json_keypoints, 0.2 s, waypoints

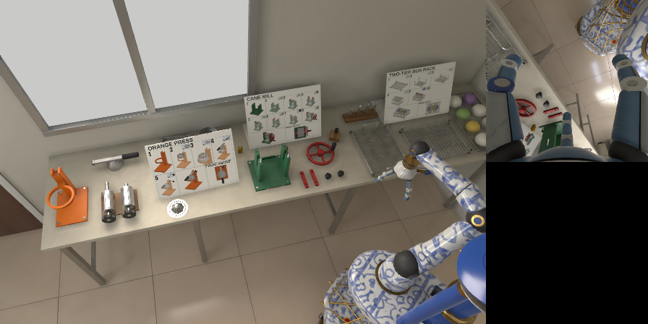R 277 -283 226, 0 0 -100, 0 100 0, 142, tips 0 -82 147, 71 41 147, -71 41 147. Base. Camera 249 810 1621, 37 -43 -83, -75 -66 0
{"arm": {"points": [277.1, -282.8, 346.3, 277.1, -363.8, 226.3, 277.1, -201.7, 226.3], "thumb": [0.0, -81.8, 146.7], "index": [70.7, 40.8, 146.8], "middle": [-70.7, 40.8, 146.8]}, "base": [0.0, 0.0, 0.000]}

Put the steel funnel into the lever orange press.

{}
